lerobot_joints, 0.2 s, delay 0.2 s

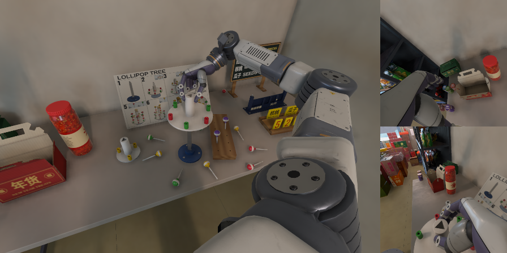R joints 59 84 -53 76 138 -83 -22, 459 -459 291, -31 59 -74, 89 45 -1, 25, tips 15 26 124, 23 65 125, 7 66 125, -10 43 56, -22 42 51. L joints 117 18 -74 67 77 -98 47, 623 80 547, 0 0 -100, -100 0 0, 96, tips 15 12 123, 21 -106 124, 4 -106 125, -13 -107 122, -28 -104 102. Torso joints 694. Base. Head -48 42. Camera 106 -62 632, 50 -56 -66, -75 -66 0
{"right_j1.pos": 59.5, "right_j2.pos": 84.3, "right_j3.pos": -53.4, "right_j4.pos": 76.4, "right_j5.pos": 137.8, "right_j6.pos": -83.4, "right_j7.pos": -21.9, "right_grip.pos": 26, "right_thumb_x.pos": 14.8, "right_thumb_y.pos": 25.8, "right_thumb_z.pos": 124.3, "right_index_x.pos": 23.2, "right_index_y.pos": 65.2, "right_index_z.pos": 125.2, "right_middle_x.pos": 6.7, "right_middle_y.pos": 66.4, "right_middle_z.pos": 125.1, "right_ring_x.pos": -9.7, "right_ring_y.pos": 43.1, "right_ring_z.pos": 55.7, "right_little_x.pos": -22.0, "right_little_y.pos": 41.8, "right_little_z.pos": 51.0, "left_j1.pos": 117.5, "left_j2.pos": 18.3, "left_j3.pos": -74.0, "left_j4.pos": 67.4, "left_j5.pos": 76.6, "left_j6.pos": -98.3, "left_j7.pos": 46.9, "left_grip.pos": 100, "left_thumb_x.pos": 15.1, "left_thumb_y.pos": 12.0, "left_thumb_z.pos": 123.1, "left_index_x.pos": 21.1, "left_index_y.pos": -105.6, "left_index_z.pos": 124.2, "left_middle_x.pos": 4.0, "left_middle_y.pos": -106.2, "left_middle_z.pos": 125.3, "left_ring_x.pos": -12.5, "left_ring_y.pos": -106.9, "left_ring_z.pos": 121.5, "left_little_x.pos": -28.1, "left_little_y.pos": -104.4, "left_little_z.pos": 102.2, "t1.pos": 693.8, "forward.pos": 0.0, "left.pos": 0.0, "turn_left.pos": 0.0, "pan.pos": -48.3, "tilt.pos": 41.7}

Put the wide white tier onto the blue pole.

{"right_j1.pos": 57.0, "right_j2.pos": 84.8, "right_j3.pos": -54.4, "right_j4.pos": 76.9, "right_j5.pos": 138.9, "right_j6.pos": -80.8, "right_j7.pos": -24.1, "right_grip.pos": 11, "right_thumb_x.pos": 19.4, "right_thumb_y.pos": 59.8, "right_thumb_z.pos": 111.2, "right_index_x.pos": 21.0, "right_index_y.pos": 48.6, "right_index_z.pos": 119.2, "right_middle_x.pos": 5.7, "right_middle_y.pos": 49.8, "right_middle_z.pos": 118.2, "right_ring_x.pos": -9.8, "right_ring_y.pos": 43.4, "right_ring_z.pos": 55.6, "right_little_x.pos": -21.7, "right_little_y.pos": 41.8, "right_little_z.pos": 51.0, "left_j1.pos": 117.5, "left_j2.pos": 18.4, "left_j3.pos": -74.0, "left_j4.pos": 67.6, "left_j5.pos": 76.6, "left_j6.pos": -98.3, "left_j7.pos": 47.0, "left_grip.pos": 100, "left_thumb_x.pos": 15.1, "left_thumb_y.pos": 12.0, "left_thumb_z.pos": 123.1, "left_index_x.pos": 21.1, "left_index_y.pos": -105.6, "left_index_z.pos": 124.2, "left_middle_x.pos": 4.0, "left_middle_y.pos": -106.2, "left_middle_z.pos": 125.3, "left_ring_x.pos": -12.5, "left_ring_y.pos": -106.9, "left_ring_z.pos": 121.5, "left_little_x.pos": -28.1, "left_little_y.pos": -104.4, "left_little_z.pos": 102.2, "t1.pos": 693.9, "forward.pos": 0.0, "left.pos": 0.0, "turn_left.pos": 0.0, "pan.pos": -48.2, "tilt.pos": 41.7}
